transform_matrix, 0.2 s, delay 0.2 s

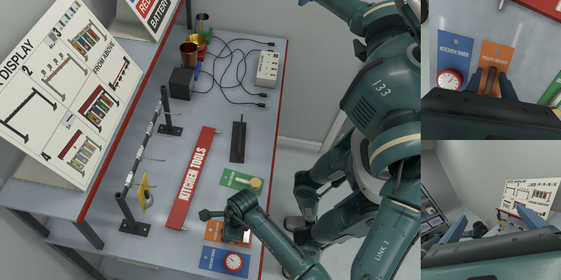R 368 -78 570, 64 76 -7, 76 -64 0, 110. L 419 286 18, 14 -1 -99, -3 -100 0, 37. Base. Camera 419 626 954, 9 -57 -81, -99 -16 0
right matrix: 0.048 0.765 0.642 0.368 0.050 -0.644 0.763 -0.078 0.998 -0.005 -0.069 0.570; gripper: 0.110
left matrix: 0.990 -0.029 0.140 0.419 -0.028 -1.000 -0.009 0.286 0.140 0.005 -0.990 0.018; gripper: 0.037
base: 0.000 0.000 0.000

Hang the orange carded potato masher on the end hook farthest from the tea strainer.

left matrix: 0.990 -0.028 0.141 0.420 -0.027 -1.000 -0.009 0.287 0.141 0.005 -0.990 0.016; gripper: 0.010
